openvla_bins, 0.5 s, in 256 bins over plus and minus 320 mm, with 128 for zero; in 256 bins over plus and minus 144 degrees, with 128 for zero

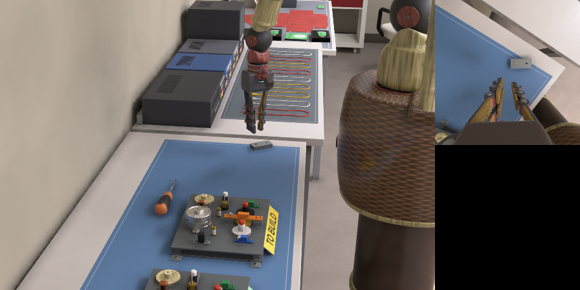R 122 -64 1976, -1 92 39, 91 -16 38, 20. Base. Camera 847, 0 -91 -41

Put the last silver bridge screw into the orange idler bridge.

131 138 150 128 132 130 39 128 128 128
